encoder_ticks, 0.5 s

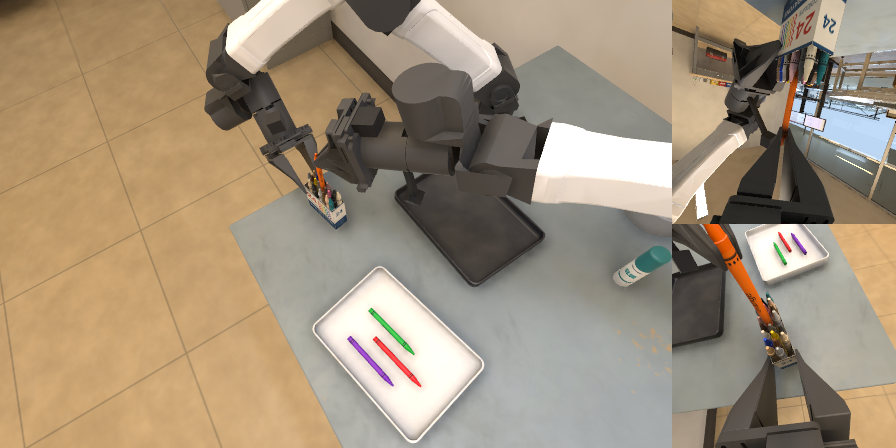R joints -31 47 75 84 50 53, 430 -363 55, 5 73 -69, 100 -7 0, 29. L joints 61 55 47 3 93 1, 419 -316 155, 53 -81 -26, 84 54 0, 7. Camera 555 2 604, -18 -44 -88, -82 56 -11
1694,2579,2907,3001,2613,2654,29,2737,2678,2581,2081,3111,2056,7

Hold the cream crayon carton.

1695,2579,2906,3001,2613,2654,28,2737,2698,2616,2040,3110,2056,2
